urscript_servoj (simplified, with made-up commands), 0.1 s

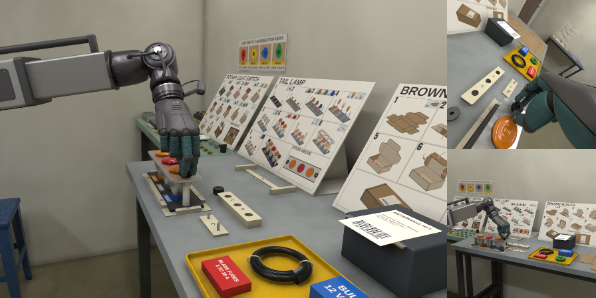R joints -1 100 136 -34 -86 70, 712 -82 91, 1 1 -100, 34 -94 -1, 17, tips 15 31 121, 24 63 123, 6 63 122, -8 28 66, -17 31 58. Torso joints 510. Base. Camera 727 -732 282, 9 97 -23, 100 -9 3
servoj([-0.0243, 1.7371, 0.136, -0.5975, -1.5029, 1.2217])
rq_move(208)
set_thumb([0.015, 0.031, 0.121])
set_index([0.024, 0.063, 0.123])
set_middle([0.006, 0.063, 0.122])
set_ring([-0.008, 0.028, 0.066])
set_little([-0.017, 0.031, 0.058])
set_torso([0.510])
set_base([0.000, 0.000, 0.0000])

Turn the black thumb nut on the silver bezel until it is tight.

servoj([-0.0446, 1.7235, 0.190, -0.6496, -1.7889, 1.6148])
rq_move(249)
set_thumb([0.017, 0.043, 0.118])
set_index([0.022, 0.055, 0.122])
set_middle([0.006, 0.057, 0.120])
set_ring([-0.008, 0.028, 0.064])
set_little([-0.017, 0.031, 0.057])
set_base([0.000, 0.000, 0.0003])
